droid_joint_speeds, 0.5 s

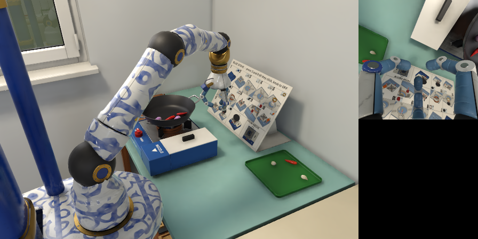R joints -17 44 20 66 -14 73 -51, 566 270 212, 0 1 -100, 6 100 1, 32, tips 0 -24 133, 21 12 133, -21 12 132. Torso joints 525. Base. Camera 55 -609 738, 32 81 -50, 92 -39 -5

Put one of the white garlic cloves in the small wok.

[0.31, 0.41, -0.14, -0.40, 0.02, -0.05, -0.12, 0.77, 0.000, 0.000, 0.000, 0.000, 0.000, 0.000, 0.000, 0.000, 0.000, 0.000, 0.000, 0.000, 0.000]
